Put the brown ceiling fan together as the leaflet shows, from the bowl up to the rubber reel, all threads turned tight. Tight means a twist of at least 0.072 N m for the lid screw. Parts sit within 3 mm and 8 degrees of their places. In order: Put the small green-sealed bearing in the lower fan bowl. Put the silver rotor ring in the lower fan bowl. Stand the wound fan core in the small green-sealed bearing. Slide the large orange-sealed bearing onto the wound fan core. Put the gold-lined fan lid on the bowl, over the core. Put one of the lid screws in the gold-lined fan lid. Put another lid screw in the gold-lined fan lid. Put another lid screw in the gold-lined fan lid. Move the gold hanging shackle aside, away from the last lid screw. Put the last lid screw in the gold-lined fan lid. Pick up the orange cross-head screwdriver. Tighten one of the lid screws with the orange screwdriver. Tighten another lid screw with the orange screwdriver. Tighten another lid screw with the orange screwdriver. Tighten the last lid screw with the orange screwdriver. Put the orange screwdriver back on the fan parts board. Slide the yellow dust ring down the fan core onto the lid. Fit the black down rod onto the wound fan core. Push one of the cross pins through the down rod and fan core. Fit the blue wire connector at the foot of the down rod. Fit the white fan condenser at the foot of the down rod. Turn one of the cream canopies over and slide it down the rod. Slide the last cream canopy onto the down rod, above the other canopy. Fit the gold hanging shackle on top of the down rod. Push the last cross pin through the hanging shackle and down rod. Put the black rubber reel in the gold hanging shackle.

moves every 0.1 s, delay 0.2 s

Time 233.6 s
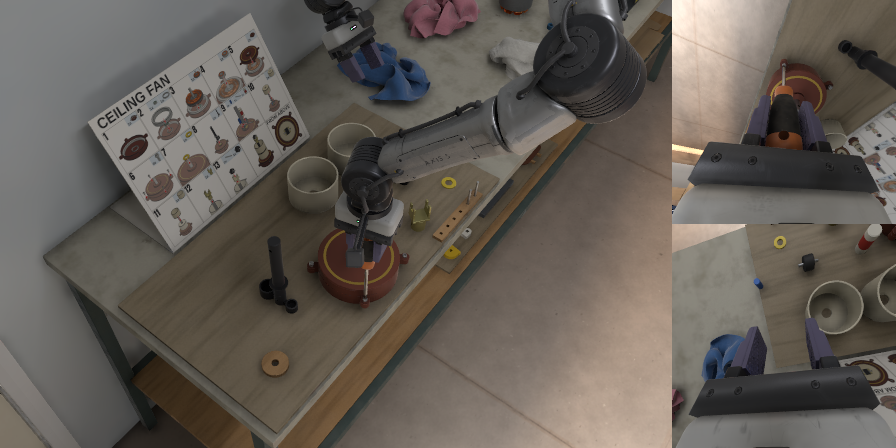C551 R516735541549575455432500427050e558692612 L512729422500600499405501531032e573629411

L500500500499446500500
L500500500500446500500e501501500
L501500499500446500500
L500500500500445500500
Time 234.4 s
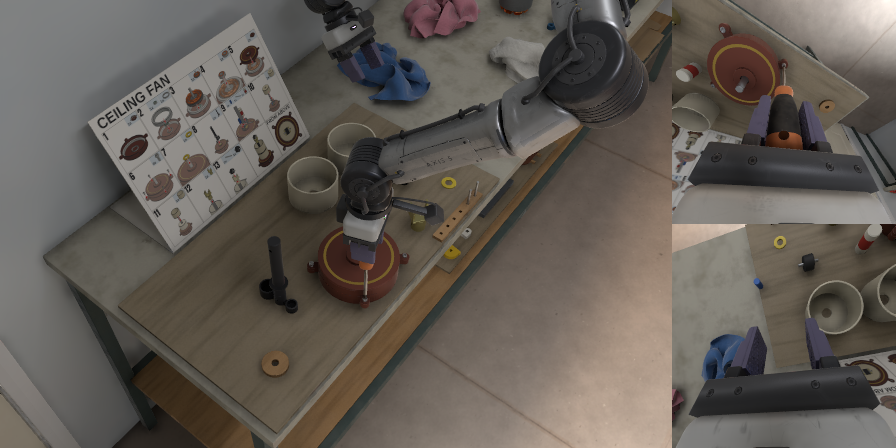C551 R516735541549575455432500427050e558692613 L512729422501600500467500406032e575632412

L500500500499446500500e501499500
L500500500499446500500
L500500499500446500500
L500500500500446500500
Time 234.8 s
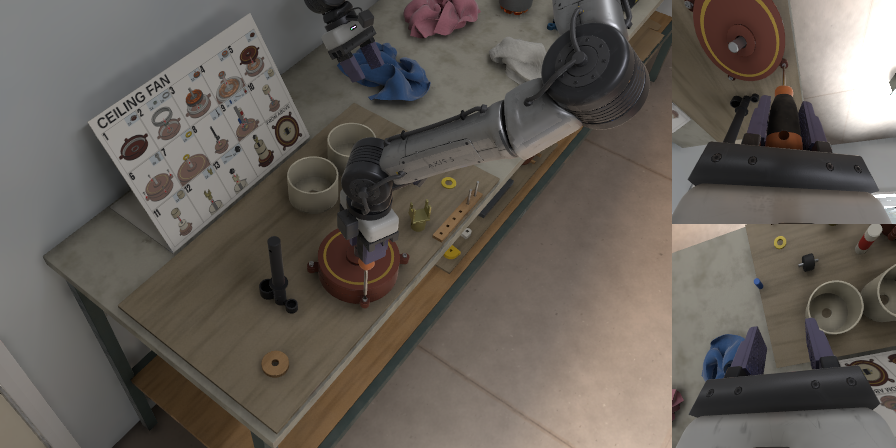C551 R516735541549575455432500427050e558692613 L512729422501600500548500412032e576633413

L500500500499447500500
L500500500499450500500
L501500500499461500500
L501500500500474500500
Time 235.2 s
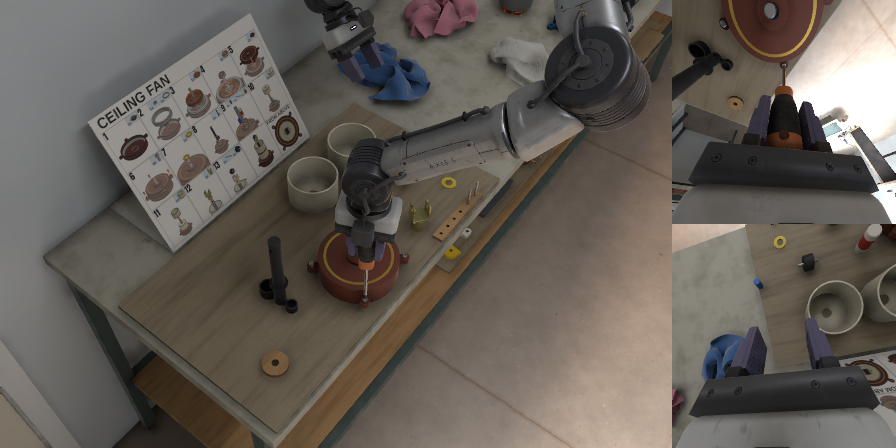C551 R516735541549575455432500427050e558692612 L512729422501600500599499484032e577634413

L500502500500487500500
L500503500500497500500
L500502500499508500500
L500502500500518500500
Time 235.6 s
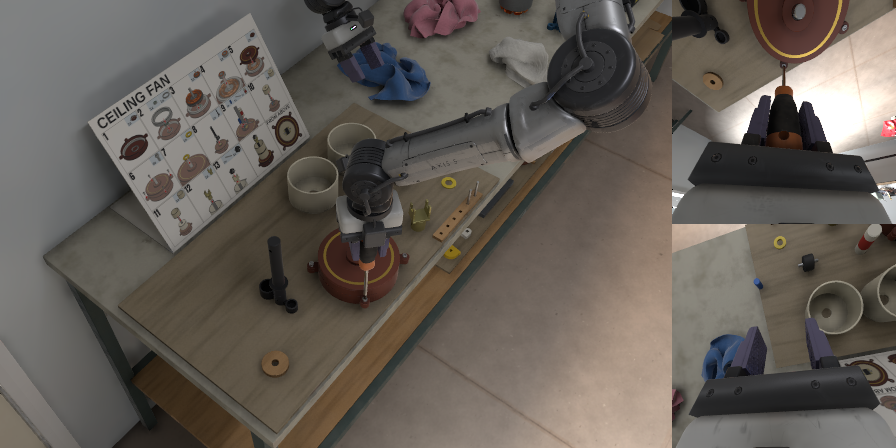C551 R516735541549575455432500427050e558692612 L512729422500600501598500518032e578635414

L500502500500532500500
L501502500500543500500
L501502500500549500500
L500502500500551500500e495496498
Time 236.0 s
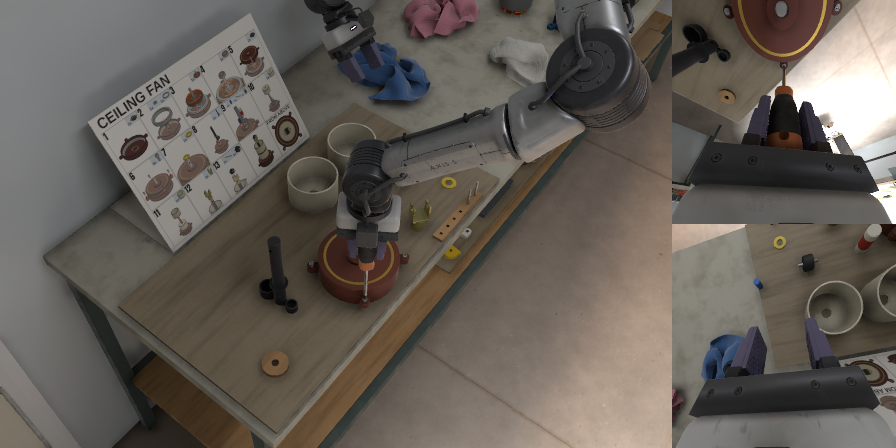C551 R516735541549575455432500427050e558692612 L512729422500600501598500482032e578635414

L500502500499552500500
L500502500499552500500
L500502500500551500500
L500502500500551500500
